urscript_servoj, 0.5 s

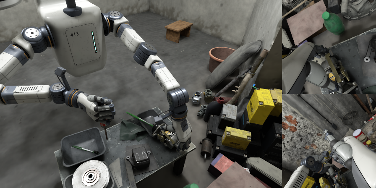R joints 58 60 -77 124 159 28 1, 486 -33 511, 31 95 -6, 95 -31 -4, 0, tips 65 95 80, 22 46 73, 5 45 75, -12 43 75, -30 54 78. L joints 74 4 -62 19 55 -75 23, 578 136 283, -47 -5 -88, -87 -16 47, 96, tips 15 9 124, 22 -103 125, 4 -102 125, -13 -103 122, -28 -100 105. Torso joints 14. Camera 901 -217 916, -64 42 -64, 56 83 -2
servoj([1.0038, 1.0413, -1.3428, 2.1607, 2.7795, 0.4891, 0.0092]) # right
rq_move(255) # right
set_thumb([0.065, 0.095, 0.080]) # right
set_index([0.022, 0.046, 0.073]) # right
set_middle([0.005, 0.045, 0.075]) # right
set_ring([-0.012, 0.043, 0.075]) # right
set_little([-0.030, 0.054, 0.078]) # right
servoj([1.2887, 0.0645, -1.0888, 0.3260, 0.9569, -1.3144, 0.4076]) # left
rq_move(0) # left
set_thumb([0.015, 0.009, 0.124]) # left
set_index([0.022, -0.103, 0.125]) # left
set_middle([0.004, -0.102, 0.125]) # left
set_ring([-0.013, -0.103, 0.122]) # left
set_little([-0.028, -0.100, 0.105]) # left
set_torso([0.014])

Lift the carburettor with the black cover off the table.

servoj([1.0053, 1.0415, -1.3444, 2.1604, 2.7816, 0.4891, 0.0070]) # right
set_thumb([0.064, 0.096, 0.080]) # right
set_index([0.022, 0.046, 0.071]) # right
set_middle([0.005, 0.046, 0.072]) # right
set_ring([-0.012, 0.043, 0.073]) # right
servoj([1.2635, 0.0507, -1.0876, 0.2948, 0.9481, -1.2823, 0.3988]) # left
set_thumb([0.015, 0.008, 0.124]) # left
set_index([0.021, -0.103, 0.125]) # left
set_little([-0.028, -0.102, 0.104]) # left
